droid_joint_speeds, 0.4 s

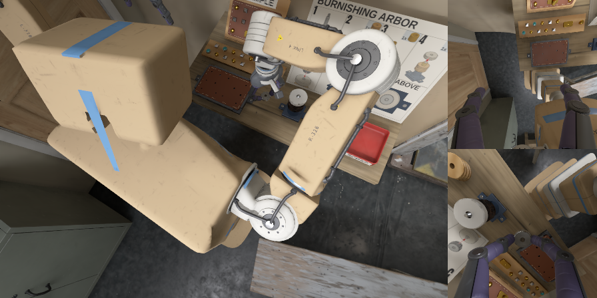R joints 125 6 -108 106 -67 28 49, 337 -85 144, 0 0 -100, -79 61 0, 25, tips 0 -21 146, 0 21 146. L joints 167 22 -132 100 -84 65 -126, 309 269 358, 0 0 -100, 0 -100 0, 126, tips 0 75 146, 0 -74 147. Torso joints 481. Base. Camera -3 -258 848, 16 26 -95, 53 -84 -14

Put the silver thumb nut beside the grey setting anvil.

[-0.45, -0.25, 0.00, -0.02, 0.00, -0.46, 1.70, 0.92, 0.000, 0.000, 0.000, 0.000, 0.000, 0.000, 0.00, -0.01, -0.01, -0.01, -0.01, 0.01, -0.01, 0.00, 0.000, 0.000, 0.000, 0.000, 0.000, 0.000, -0.002, 0.000, 0.000, 0.000]
